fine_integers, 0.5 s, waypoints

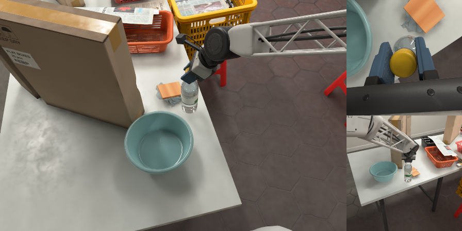R 1092 -144 950, 54 14 -83, 25 -97 0, 31. Camera 831 368 1597, 30 -45 -84, -87 -49 -4
109215,-14448,95044,-29090,-3697,-8946,3095

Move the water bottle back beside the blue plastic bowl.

111616,-15218,95225,-29090,-3691,-8971,108
